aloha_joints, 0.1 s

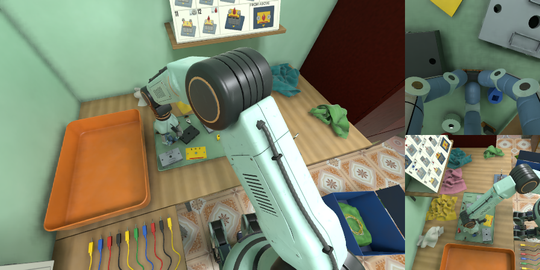R joints -29 38 84 -7 55 -60, 460 263 21, -8 -5 -100, -4 100 -5, 9, tips 0 -16 147, 13 8 147, -5 3 146. Torso joints 196. Base. Camera 47 197 633, 55 -10 -83, -18 -98 0
[-0.501, 0.657, 1.463, -0.115, 0.956, -1.041, 0.06, 0.000, -0.016, 0.147, 0.013, 0.008, 0.147, -0.005, 0.003, 0.146, 0.196, 0.000, 0.000, 0.000]

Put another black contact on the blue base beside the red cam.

[-0.501, 0.657, 1.463, -0.115, 0.956, -1.041, 0.04, 0.000, -0.014, 0.146, 0.011, 0.005, 0.146, -0.006, 0.004, 0.146, 0.196, 0.000, 0.000, 0.000]
